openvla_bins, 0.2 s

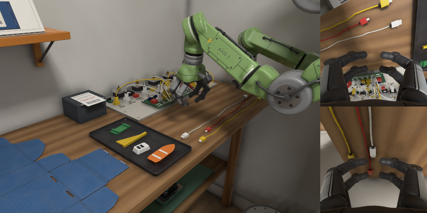R 410 -79 1128, 19 77 60, -75 -28 60, 24, tips 19 -20 131, 18 20 130, -18 20 130, -18 -20 131. L 98 -17 842, -3 83 56, -88 24 -42, 26, tips 19 21 131, 18 -21 131, -18 -21 130, -18 21 131. Base. Camera 416, 1 -91 -41

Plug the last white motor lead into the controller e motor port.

125 139 132 128 128 128 48 128 128 128 128 128 128 128 128 128 128 128 128 128 128 128 128 128 128 53 128 128 128 128 128 128 128 128 128 128 128 128 128 128 128
